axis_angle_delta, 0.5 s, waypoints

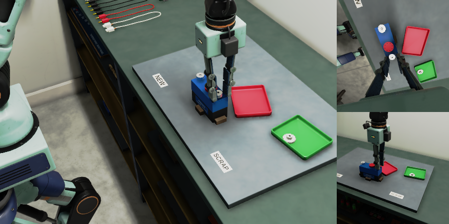R 516 -151 116, 0 0 -100, 100 -8 0, 26. Base. Camera 78 -808 761, 31 68 -67, 88 -47 -7

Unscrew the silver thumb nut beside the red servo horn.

position: -0.5 0.4 0.0; rotation: 0.00 0.00 -1.00 47.2; gripper: 1.6
base: 0.0 0.0 0.0
